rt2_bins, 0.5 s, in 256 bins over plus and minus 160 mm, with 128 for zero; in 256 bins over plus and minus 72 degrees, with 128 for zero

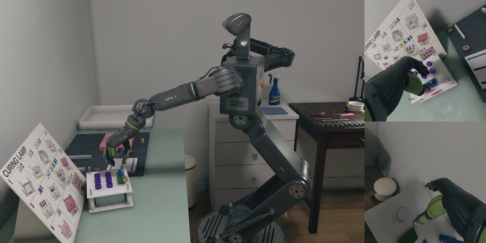R 219 -564 259, 2 -1 -100, 74 -67 2, 96, tips 15 -12 123, 21 106 124, 4 106 125, -13 107 122, -28 104 102. L 350 654 125, 0 0 -100, -82 -58 0, 25, tips 15 -27 125, 24 -67 125, 6 -67 126, -10 -40 66, -22 -39 60. Base. Camera -276 1686 661, 32 -89 -31, -94 -33 -2

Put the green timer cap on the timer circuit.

0 128 128 128 128 128 128 0 128 128 128 128 128 128 128 128 128 128 128 128 128 128 128 174 56 127 128 128 127 188 128 128 128 128 128 128 128 128 128 128 128 128 128 128 128 128 128 128
